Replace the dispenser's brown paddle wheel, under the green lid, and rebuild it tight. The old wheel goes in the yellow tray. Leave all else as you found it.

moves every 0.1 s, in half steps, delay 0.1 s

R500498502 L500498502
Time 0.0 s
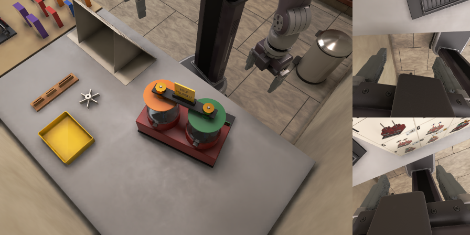C564 R459653435500600499443500582094e470538474 L563659362500600500443500582094e553541396

L491498506500502500500
L475498516500508500500
L452500525500514500500
L428500536500522500500
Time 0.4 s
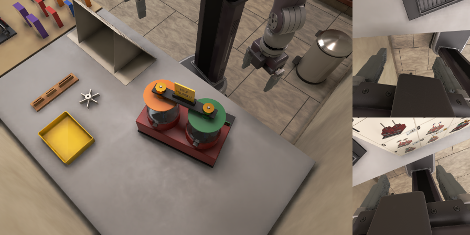C564 R459653435499600500443500582094e470538474 L559659363500600500447500585094e551541397

L415500543500528500500
L410500546498532500500
L408500546500534502500
L407500545500536502500
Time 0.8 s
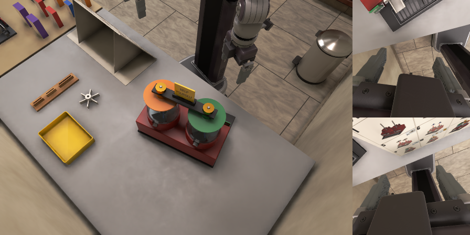C564 R459653435500600500443500582094e470538474 L540659372501600500466501594094e541538400

L410500546500538502500
L410500546500540502500
L408500546500540502500
L408502546500542502500
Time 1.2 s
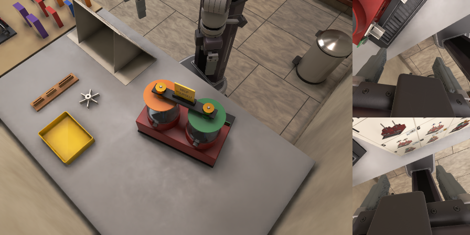C564 R459653435500600500443500582094e470538473 L520660381501600500495501600094e528536404

L408502546501544504500
L407500545501542504500
L407500544500542502500
L412500546500540502500
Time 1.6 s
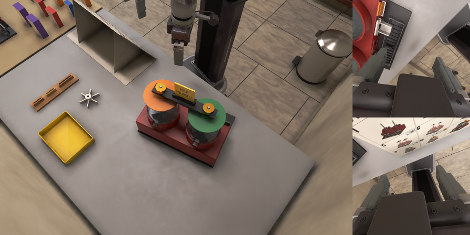C564 R459653435500600500443500582094e470538473 L500660391501600499528501596094e514536410

L426498538502532502500
L447498528502522502500
L471500517500512502500
L489498506
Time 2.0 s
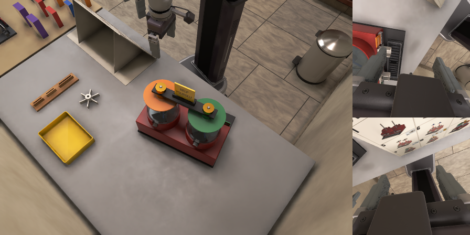C564 R459653435500600499443500582094e470538473 L486660398501600500548500588094e504538415

hold
L501498504
hold
R501494504 L498494502
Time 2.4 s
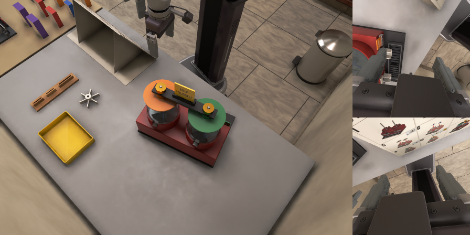C564 R459653435500600499443500582094e470538473 L485660398500600500548500588094e504538416

R501482504e500484500 L500482502e500484498
R500466502e500468498 L500466502e499468496
R500454502e500458500 L500454502e500456500
R501450504e501454504 L501448504e505452503
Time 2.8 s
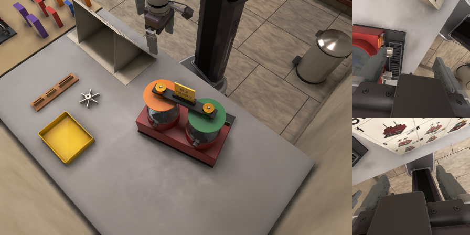C564 R459647435500600499443500582094e470535474 L485655398500600500548500588094e504534416

R501452504e500456502 L501450504e502454502
R501456504e500458500 L500456502e500458498
R500458502e500458500 L500458502e500460498
R500458502e500458500 L500458502e500460500
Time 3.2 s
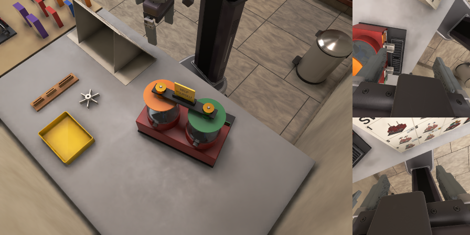C564 R459637435500600499443500582094e471525474 L485645398500600500548500588094e504524416

R500460502e500460498 L501460504e500462498
R501468504e499466494 L501466504e495466495
R501482504e498478492 L500480502e492480493
L500494502
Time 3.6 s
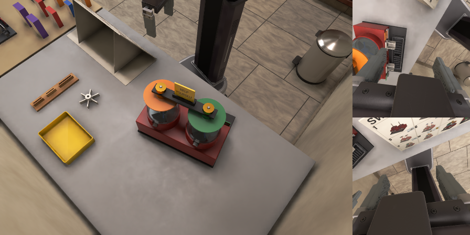C564 R459629435500600499443500582094e470516474 L485637398500600500548500588094e504515416

hold
hold
hold
hold
